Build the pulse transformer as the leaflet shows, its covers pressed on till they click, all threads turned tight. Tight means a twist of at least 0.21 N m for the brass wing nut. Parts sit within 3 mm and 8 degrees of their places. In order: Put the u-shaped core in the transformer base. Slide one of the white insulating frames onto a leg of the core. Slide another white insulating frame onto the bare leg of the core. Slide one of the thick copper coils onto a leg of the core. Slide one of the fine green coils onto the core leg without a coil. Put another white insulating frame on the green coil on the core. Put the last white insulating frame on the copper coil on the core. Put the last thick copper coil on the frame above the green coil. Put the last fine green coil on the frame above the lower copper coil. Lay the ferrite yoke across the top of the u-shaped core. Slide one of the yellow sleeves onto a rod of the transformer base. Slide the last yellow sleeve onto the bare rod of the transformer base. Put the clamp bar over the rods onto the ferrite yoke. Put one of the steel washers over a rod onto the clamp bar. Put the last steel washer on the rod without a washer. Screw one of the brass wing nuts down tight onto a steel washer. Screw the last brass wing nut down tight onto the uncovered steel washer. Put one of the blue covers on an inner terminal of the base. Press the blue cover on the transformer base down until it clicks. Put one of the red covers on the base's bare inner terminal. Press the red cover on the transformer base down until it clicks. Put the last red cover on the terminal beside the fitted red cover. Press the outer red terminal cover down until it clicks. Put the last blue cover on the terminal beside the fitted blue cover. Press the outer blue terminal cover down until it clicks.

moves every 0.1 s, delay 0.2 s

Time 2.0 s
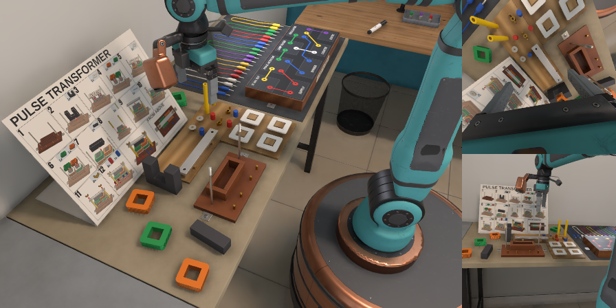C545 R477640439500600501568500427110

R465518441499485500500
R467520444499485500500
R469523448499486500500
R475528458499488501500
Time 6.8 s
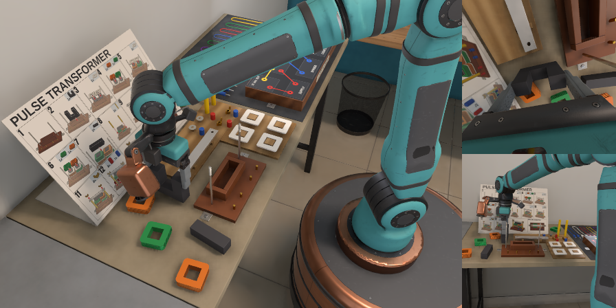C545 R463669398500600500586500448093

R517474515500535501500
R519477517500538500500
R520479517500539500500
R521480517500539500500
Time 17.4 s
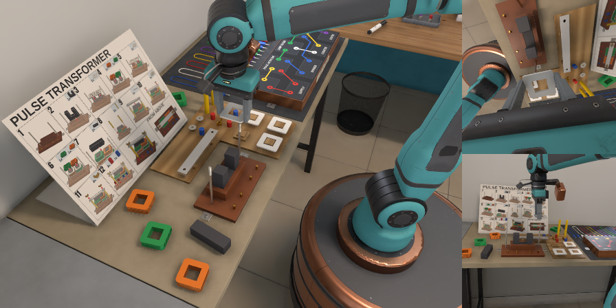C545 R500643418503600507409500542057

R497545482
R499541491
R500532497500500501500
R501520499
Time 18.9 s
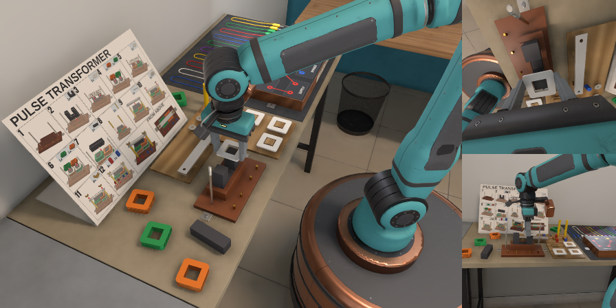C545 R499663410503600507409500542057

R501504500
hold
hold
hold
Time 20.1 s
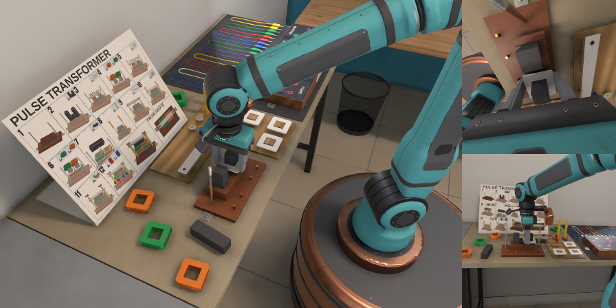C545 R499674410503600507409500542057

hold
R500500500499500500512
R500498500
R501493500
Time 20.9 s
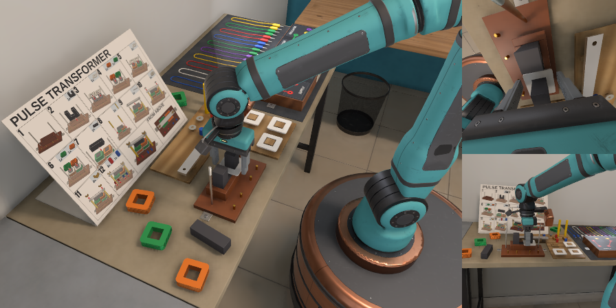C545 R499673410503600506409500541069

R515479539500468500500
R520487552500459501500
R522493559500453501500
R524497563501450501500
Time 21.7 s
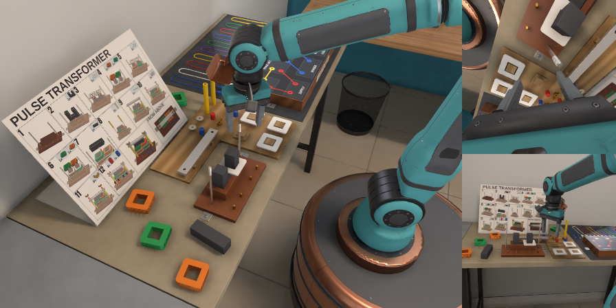C545 R509665440497600505408500461069

R521509555501456501500
R517517544501464500500
R513524533501473500500
R508525519501484500500
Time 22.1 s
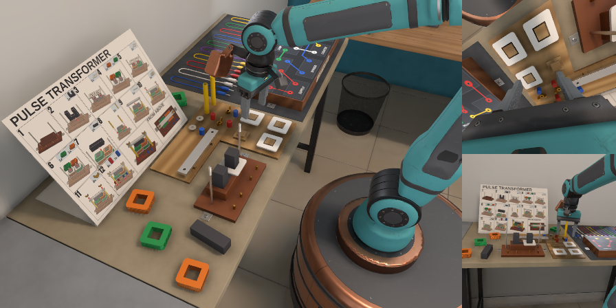C545 R516667459494600503442499419069

R505522509
R503514503
R501508501
hold
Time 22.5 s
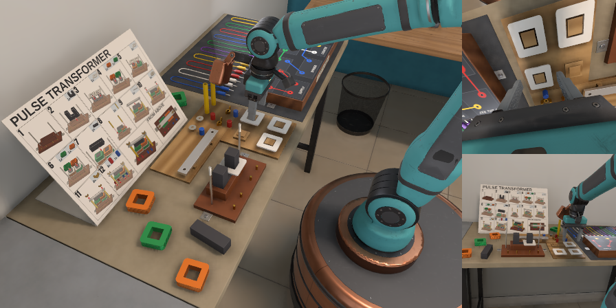C545 R518675466494600503458500409069

R500500500500500500500
hold
hold
R501504499
R501508499
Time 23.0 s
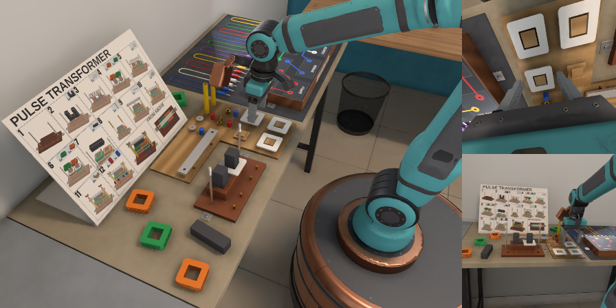C545 R518676466494600503458500409069

R501513499
R500513500
R501509500
R501504500
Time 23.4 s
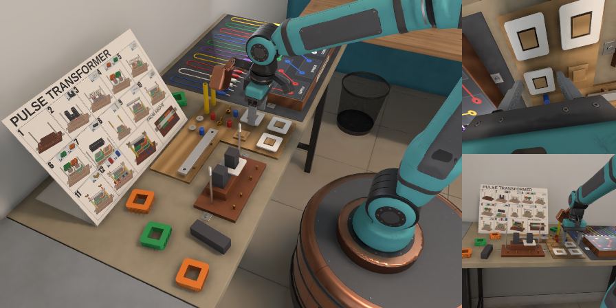C545 R518679466494600503458500409069

hold
hold
hold
R500499499500500500460
R500499499500500500460
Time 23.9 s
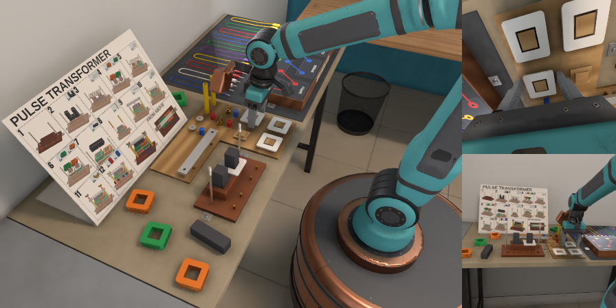C545 R518681466494600503458500409069

R501499499500500500460
R501499500500500500490
R501496500500500500490
R501491500500500500490
R500481498500499500500
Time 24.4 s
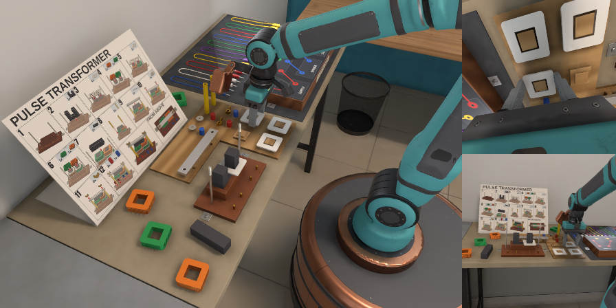C545 R518681466494600503458500409057

R498470496500497500500
R493463489500492500500
R485460481500486500500
R477464470500478500500
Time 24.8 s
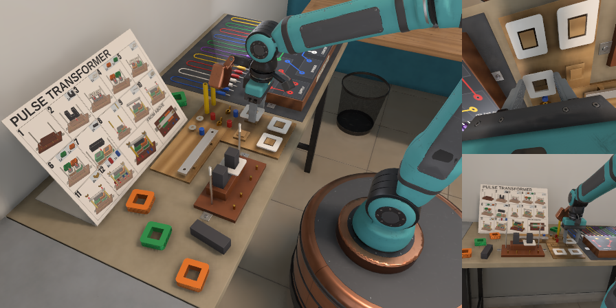C545 R518675465494600503460500408057

R470469460500471500500
R465474453499466500500
R462477449499463500500
R461479448499462501500
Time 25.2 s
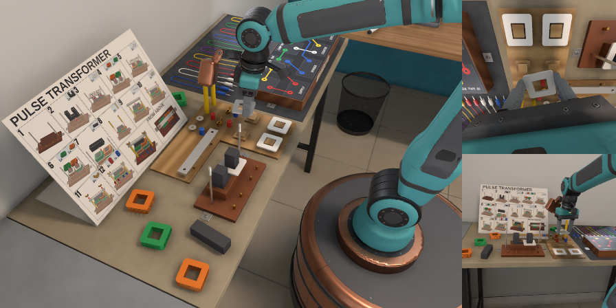C545 R510663455494600502484501401057

R461480448499462501500
R465481447499462501500
R470483445499461500500
R479486442499461500500
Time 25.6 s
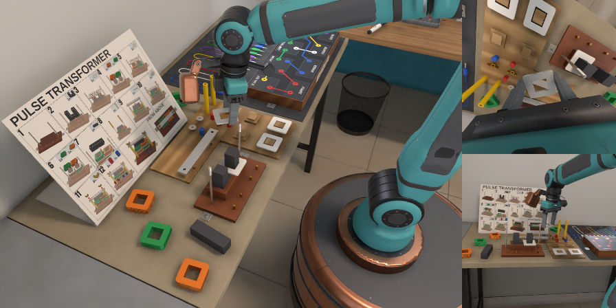C545 R497657438493600499527501404057

R490491440499460500500
R501497439499460500500
R509504441499462500500
R512512449499467500500
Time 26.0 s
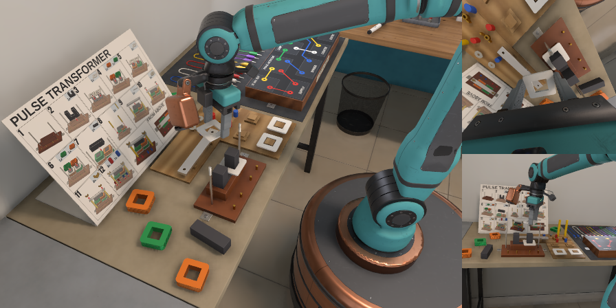C545 R491653419495600496566501425057

R511520460499475500500
R507523473499483500500
R504522485
R503516494
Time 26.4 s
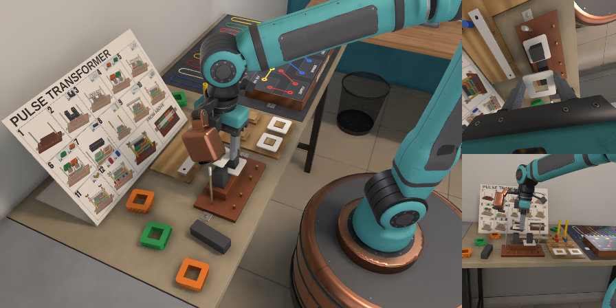C545 R494657403496600494588500453057

hold
R502503500
hold
hold
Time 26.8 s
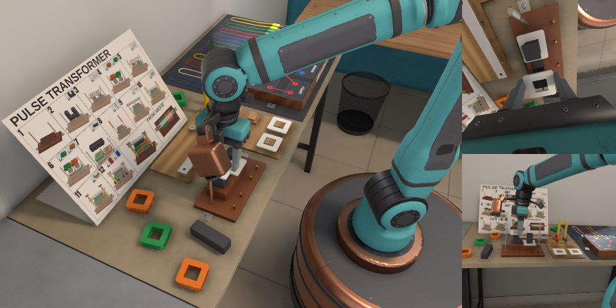C545 R495662401497600494591500458057

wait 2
R501500500
R500501500
R500503500
R500504500
R501505500
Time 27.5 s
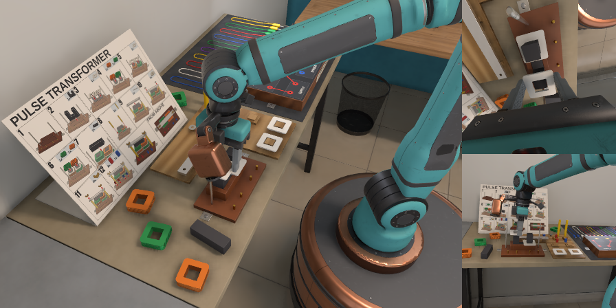C545 R495662401497600494591500458057

R501505500
R501504500
hold
hold
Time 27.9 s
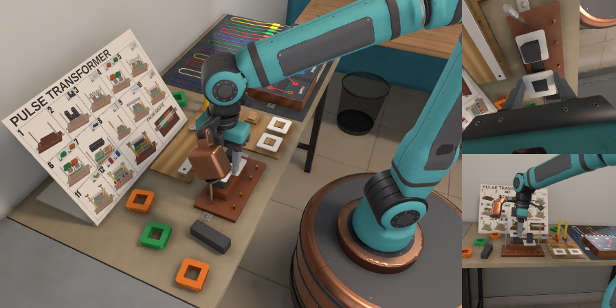C545 R494665401497600494591500458057

hold
R501503500
R501509500
R501518500
R501525500
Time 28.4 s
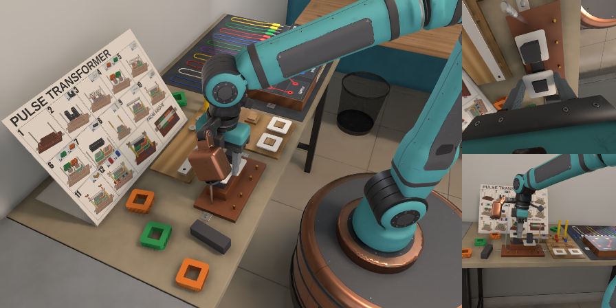C545 R494665401497600494591500458057

R501525500
R501519500
R501511500
hold
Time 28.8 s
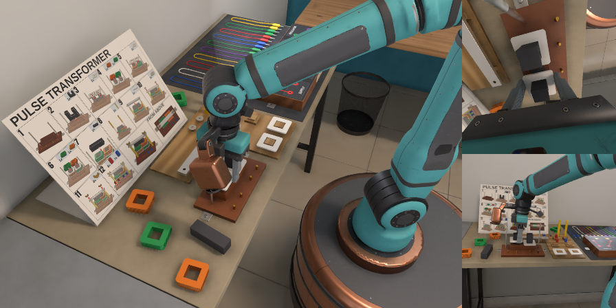C545 R495672401497600494591500458057

hold
hold
R500499500500500500512
R500498500
R500493500
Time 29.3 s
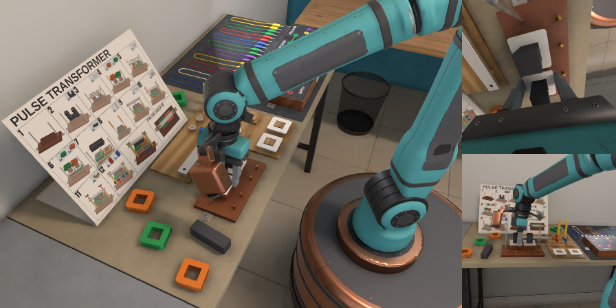C545 R495675401497600494591500458057

R500487499
R499479494500499500500
R498475486
R494476472500498500500
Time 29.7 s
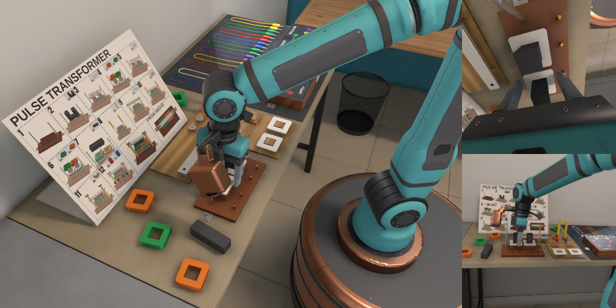C545 R494674401497600494591500458069

R490481459500497500500
R487488447499496500500
R485494439499496501500
R485497435499496501500
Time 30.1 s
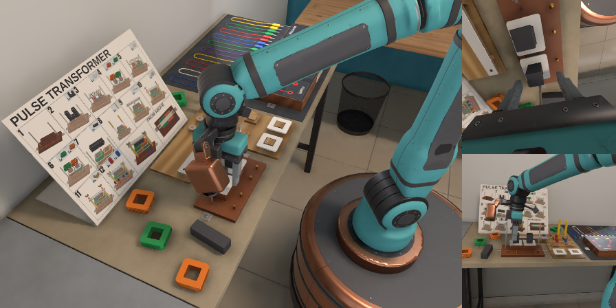C545 R493667393497600494591500460069

R484499434499496501500
R484499434499496500500
R484501434499496500500
R485505438498496500500
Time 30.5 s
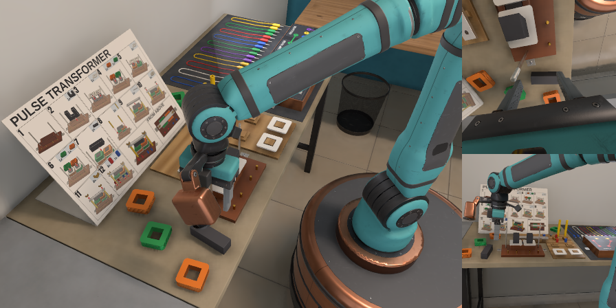C545 R488665373497600493593500464069

R487511445498496500500
R490519458
R493524471499498500500
R497524484
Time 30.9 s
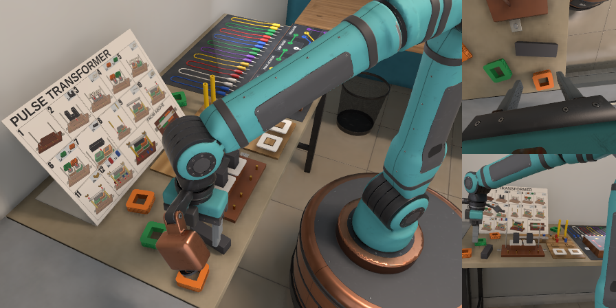C545 R483667352498600493595500468069

R499520493
R500512498
hold
hold
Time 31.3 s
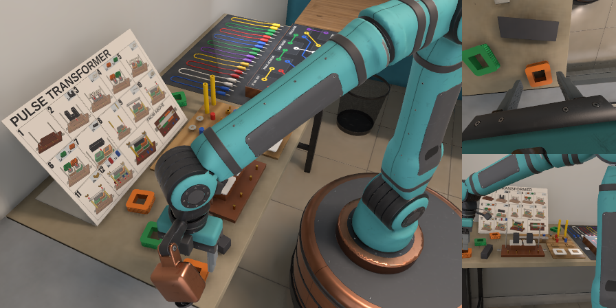C545 R481675344498600492595499470069

R501500501
hold
hold
hold
R501502502500500501500
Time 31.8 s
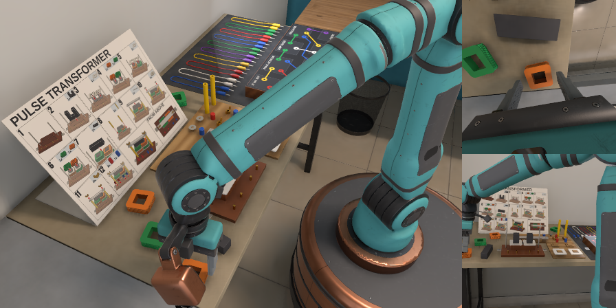C545 R481676344498600492595500470069

R501506502
R501512502
R501516501
R501516501
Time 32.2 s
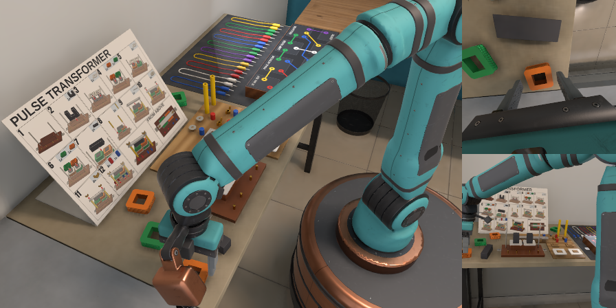C545 R481678344497600492595500470069

R501513501
hold
R501503501
hold
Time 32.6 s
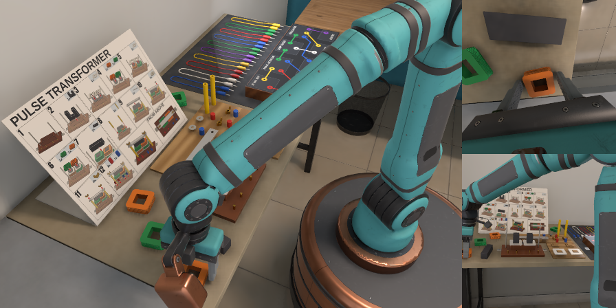C545 R481683344497600492595500470069

hold
hold
R500499501500500500460
R500499501500500500460
R500499501500500500460
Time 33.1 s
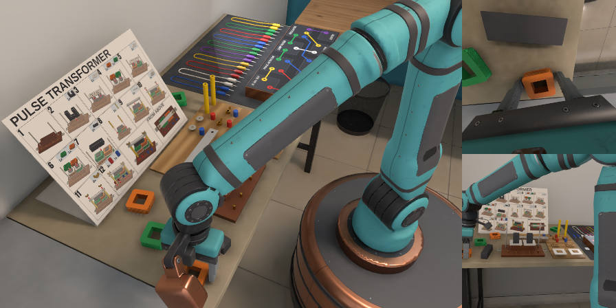C545 R481684344497600492595500470069

R501499501500500500490
R501496501500500500490
R502491502500500500490
R504482505
R508472511
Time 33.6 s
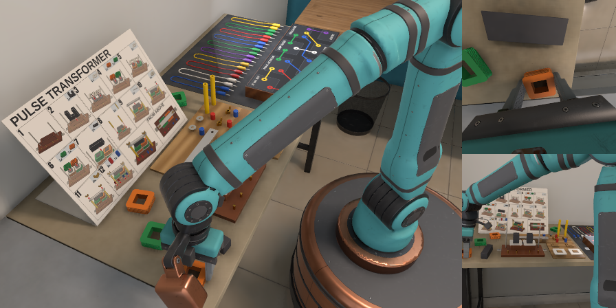C545 R481684344497600492595500470055

R513464520500502500500
R518458529
R523456537500503500500
R526456541500503500500
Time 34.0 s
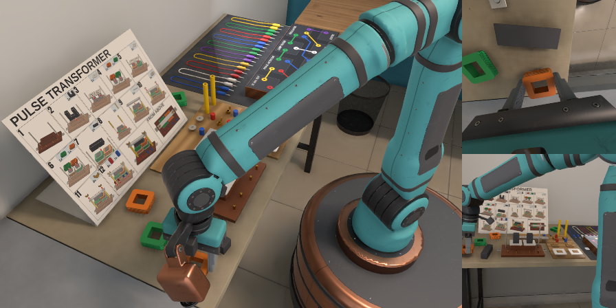C545 R483677347497600492595500469055

R528457544500504500500
R528457544500504500500
R527457545500504500500
R526458545500504500500
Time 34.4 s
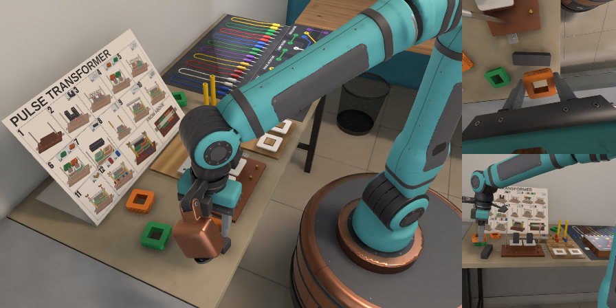C545 R490663360497600492594500466055

R521462547
R514469549501503500500
R504478551501503500500
R493488553
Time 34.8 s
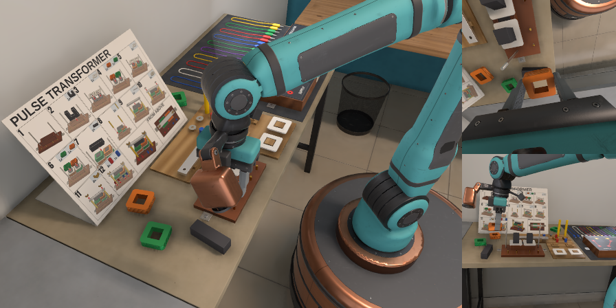C545 R498649375496600491592500462055

R487501550
R485516543501501500500
R488528532
R492537520501501500500
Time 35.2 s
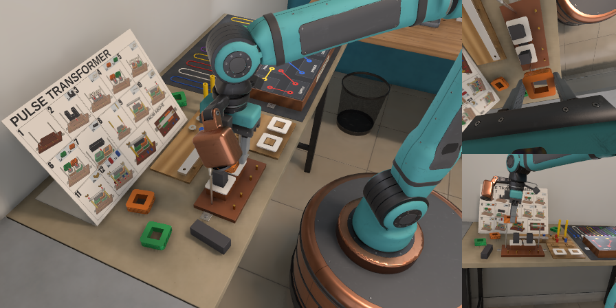C545 R498644391496600491591500460055

R496536510
R499530504
R500519501
R501510501
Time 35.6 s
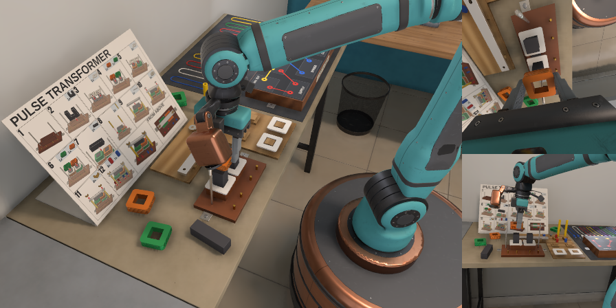C545 R494655400496600492591500459055

hold
hold
hold
hold
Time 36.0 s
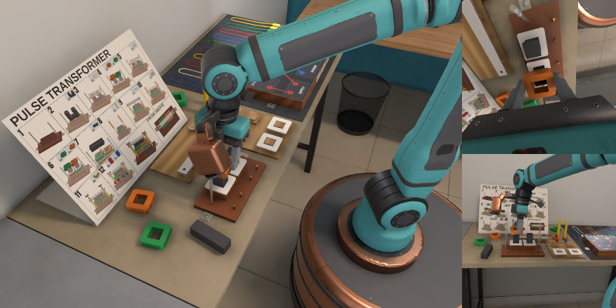C545 R494660400496600493591500459055

hold
R501500499499500500500
R501501499
R501503500
R501505500
R501506500
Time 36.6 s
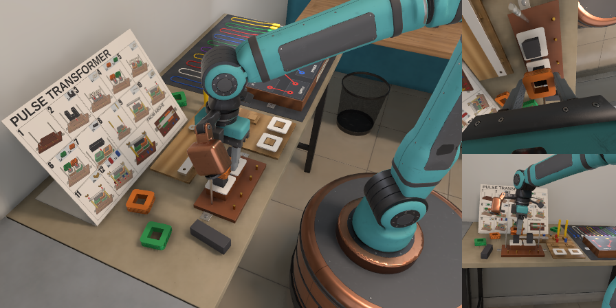C545 R494661400496600492591500459055

R501505500
hold
hold
hold
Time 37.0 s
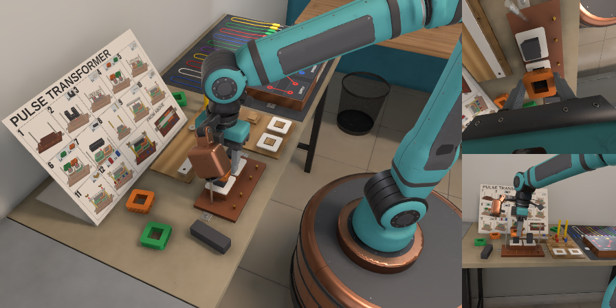C545 R494663400496600492591500459055

R501502500
R501508500
R501516500
R501522500
R501521500
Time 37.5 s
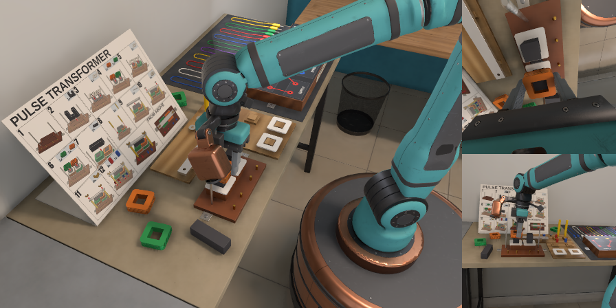C545 R494665400496600492591500459055

R501517500
R501509500
R501504500
hold
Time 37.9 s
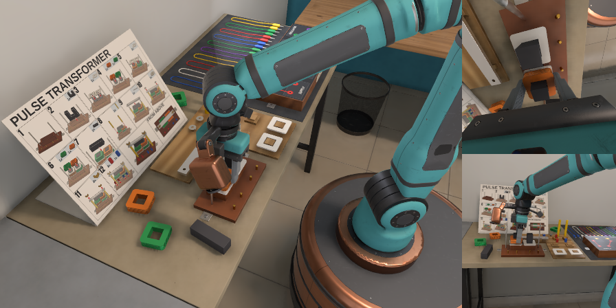C545 R494672400496600492591500459055

hold
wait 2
R501499500500500500514
hold
hold
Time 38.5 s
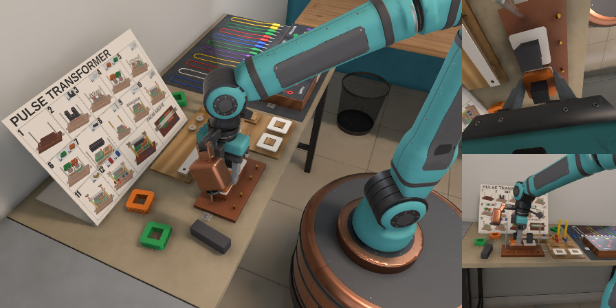C545 R494673400496600492591500459057

hold
R500495500
R500489500
R500479500500501500500
R500467499500502500500
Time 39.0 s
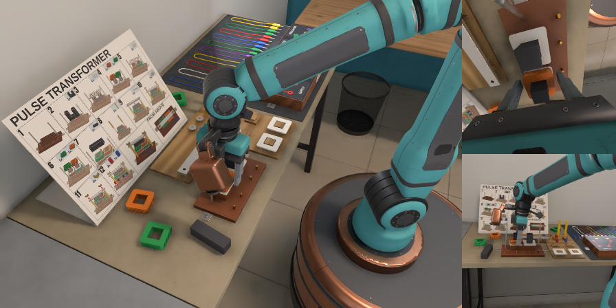C545 R494673400496600492591500459069

R496460495499507500500
R489459488499514500500
R479468478499526501500
R469481467498538502500
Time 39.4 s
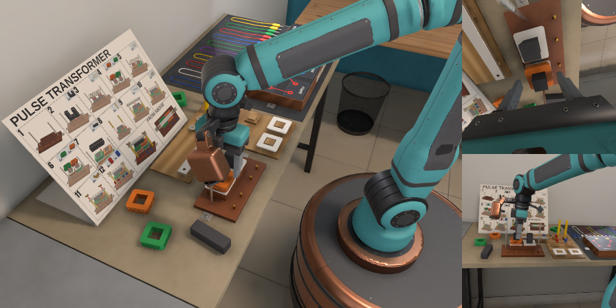C545 R494664400496600492590500456069

R461494459498549503500
R456503455498554503500
R454507453498557504500
R453510452499557504500
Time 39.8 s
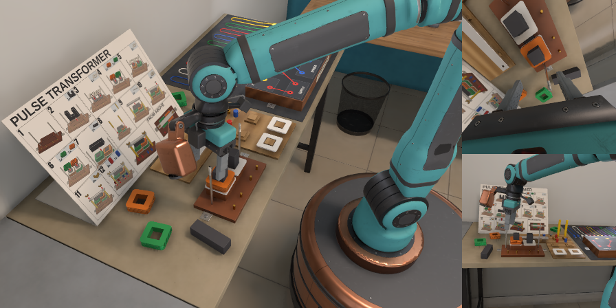C545 R485656390492599493567500426069

R454515454499554504500
R456522460499546504500
R463530470500535503500
R472535480500522503500
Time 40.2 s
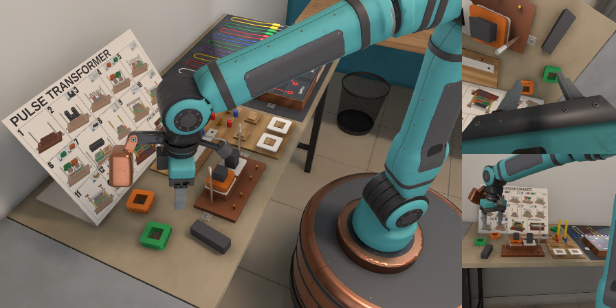C545 R469659375486599499509501400069

R482535489500511502500
R491529495
R497520499
R500511500
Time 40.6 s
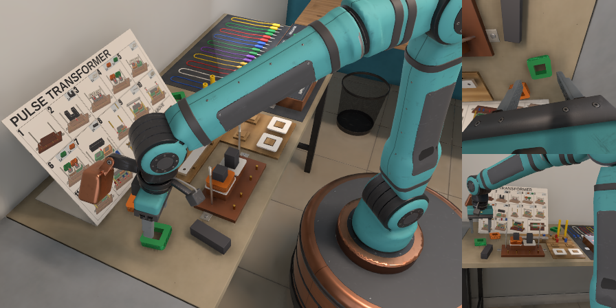C545 R459670366483599504478500403069

hold
hold
hold
hold
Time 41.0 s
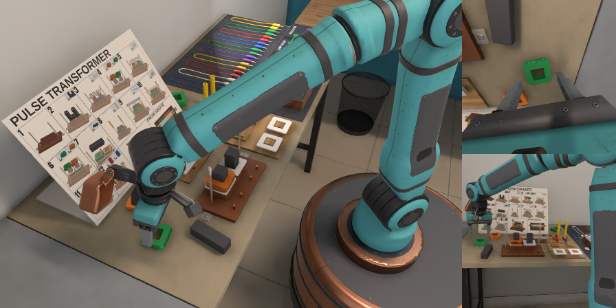C545 R458676366483598504477500403069

R500502501
R500506501
R500513502500501500500
R501517502
R501517501
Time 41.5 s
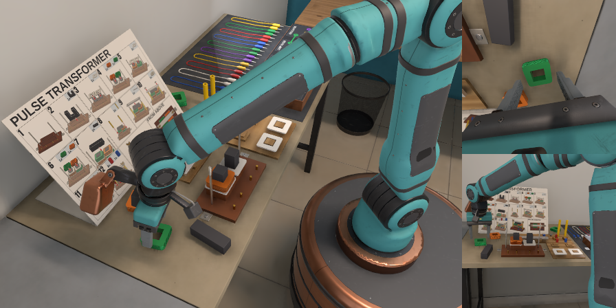C545 R458677366483598504477500403069

R501513501
R501508500
hold
hold
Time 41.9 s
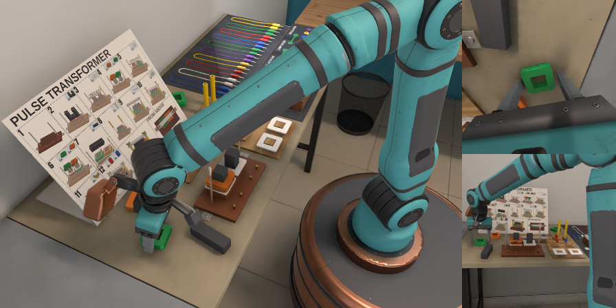C545 R458683366483598504476500403069

hold
hold
R501499501500500500460
R501499501500500500460
R501499501500500500460
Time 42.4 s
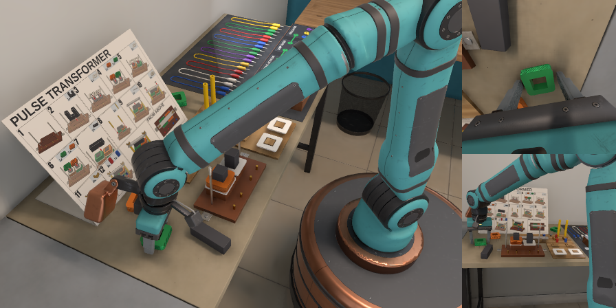C545 R458684366483598504476500403069

R500498501500500500490
R500495501500500500490
R500490501500500500490
R503482503500503500500
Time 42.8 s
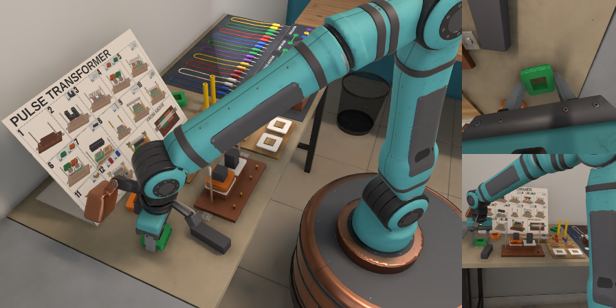C545 R458684366483598504476500403055

R506473509499507500500
R511467519499516500500
R516464531500526500500
R522466542500535500500
